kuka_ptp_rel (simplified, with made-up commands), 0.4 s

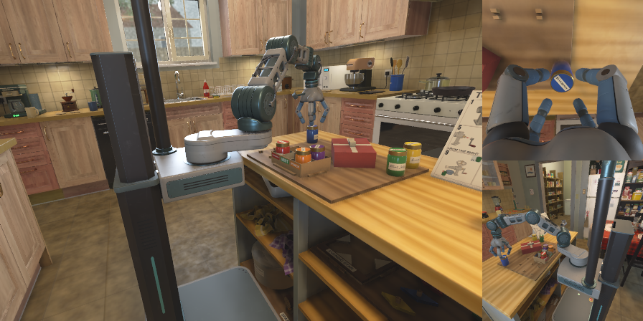R joints 16 -49 44 62 3 68 -17, 660 232 128, 9 4 -99, 67 73 9, 70, tips 0 -45 157, 45 0 158, 0 45 158, -44 0 157. Torso joints 579. Base. Camera -132 -802 365, 34 88 -32, 92 -38 -6

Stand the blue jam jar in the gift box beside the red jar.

PTP_REL {A1 0.23, A2 -0.33, A3 0.77, A4 0.66, A5 -0.12, A6 -1.42, A7 0.24}
GRIP(64.7)
SET_thumb({thumb_x 0.0, thumb_y 4.1, thumb_z 0.0})
SET_index({index_x -4.1, index_y 0.0, index_z 0.1})
SET_middle({middle_x 0.0, middle_y -4.1, middle_z 0.1})
SET_ring({ring_x 4.1, ring_y 0.0, ring_z 0.1})
